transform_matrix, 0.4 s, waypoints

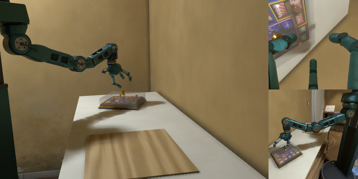R 734 -171 953, 64 -19 -75, 67 -33 66, 74, tips 0 -46 152, 39 23 153, -40 23 153. Base. Camera -727 -1144 1214, 84 51 -18, 52 -86 -3
matrix: 0.373 0.674 0.637 0.734 0.924 -0.329 -0.193 -0.171 0.080 0.661 -0.746 0.953; gripper: 0.074; thumb: 0.000 -0.046 0.152; index: 0.039 0.023 0.153; middle: -0.040 0.023 0.153
base: 0.000 0.000 0.000

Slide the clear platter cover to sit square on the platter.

matrix: 0.793 0.314 0.522 0.708 0.456 -0.874 -0.166 -0.158 0.404 0.370 -0.837 0.953; gripper: 0.075; thumb: 0.000 -0.047 0.152; index: 0.039 0.022 0.153; middle: -0.039 0.022 0.153
